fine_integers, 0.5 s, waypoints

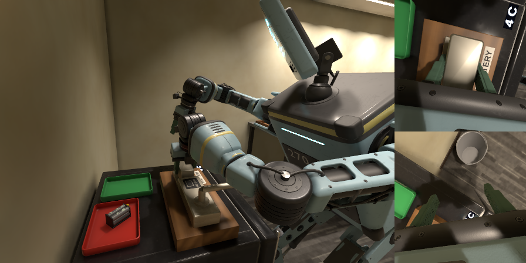R 501 -392 171, 26 -23 -94, -69 -72 -1, 86. L 520 -163 77, 2 -38 -93, -100 -3 -1, 49. Base. Camera 659 459 413, -27 -92 -28, -96 27 4
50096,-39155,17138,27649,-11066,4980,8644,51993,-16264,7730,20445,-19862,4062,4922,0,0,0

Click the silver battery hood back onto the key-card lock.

50109,-39209,17125,27649,-11068,4982,8644,51973,-16271,5633,20449,-19855,4065,3975,-2,0,0
